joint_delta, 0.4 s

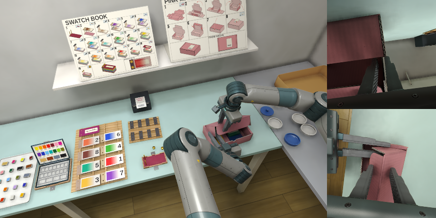R joints 92 24 -80 93 -95 99 -20, 658 -92 931, 13 0 -99, 99 -4 13, 39. L joints 100 -2 -132 114 -163 98 -43, 669 -48 865, 97 -4 -23, 4 100 0, 16. Torso joints 591. Base. Camera 157 335 1763, 64 -17 -75, -33 -94 -7

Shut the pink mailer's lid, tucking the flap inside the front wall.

R499500499500499499500499 L509496523601540578522500 B500500500
